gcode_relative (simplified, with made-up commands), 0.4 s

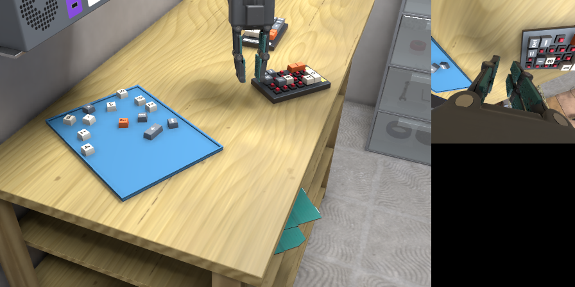R 692 -524 72, -8 25 -97, -94 -34 0, 25. Camera 555 317 539, 19 -77 -61, -97 -24 1

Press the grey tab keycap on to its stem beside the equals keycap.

G91 G1 X74.6 Y52.8 Z0.7 A-0.1 B0.1 C-34.4 S25.0
